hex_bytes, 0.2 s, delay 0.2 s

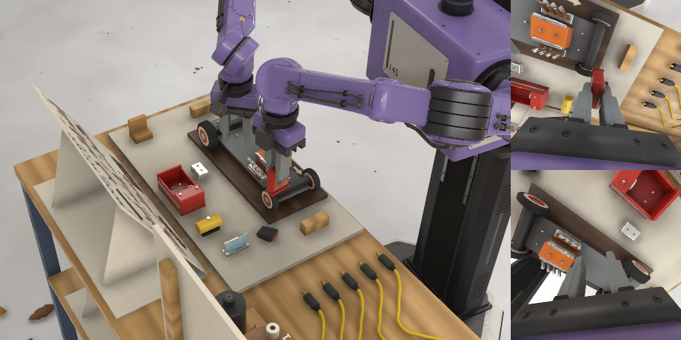R -35 1011 1240, 0 100 0, -98 0 19, 34. L 47 986 1107, -1 100 -1, 66 0 -75, 17. Base. Camera 1914, 0 67 75, 100 0 0

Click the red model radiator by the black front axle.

79B9128CF8017FF56FA248727868DE7F47EF849FEE800800800
